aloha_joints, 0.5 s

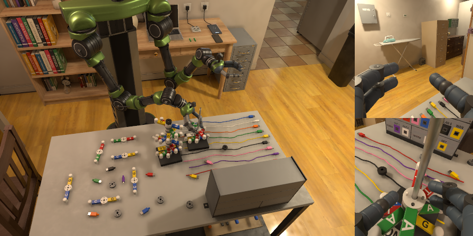R joints -36 20 102 14 -65 86, 645 136 882, 86 6 -50, 19 -96 22, 42, tips 0 -30 146, 12 28 146, -12 29 146. L joints 28 9 141 34 -71 68, 571 437 1099, 81 58 -2, 58 -81 -14, 43, tips 0 31 145, 12 -30 146, -12 -30 146. Torso joints 460. Base. Camera 1310 -426 1837, -59 38 -72, 52 85 2
[0.491, 0.159, 2.456, 0.597, -1.232, 1.186, 0.34, 0.000, 0.031, 0.145, 0.012, -0.030, 0.146, -0.012, -0.030, 0.146, -0.621, 0.343, 1.785, 0.250, -1.139, 1.504, 0.33, 0.000, -0.030, 0.146, 0.012, 0.028, 0.146, -0.012, 0.029, 0.146, 0.460, 0.000, 0.000, 0.000]

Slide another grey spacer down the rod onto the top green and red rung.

[0.490, 0.159, 2.457, 0.597, -1.232, 1.187, 0.35, 0.000, 0.031, 0.145, 0.012, -0.029, 0.146, -0.012, -0.029, 0.146, -0.674, 0.262, 2.055, 0.175, -1.311, 1.603, 0.35, 0.000, -0.031, 0.146, 0.012, 0.030, 0.146, -0.012, 0.030, 0.146, 0.460, 0.000, 0.000, 0.000]
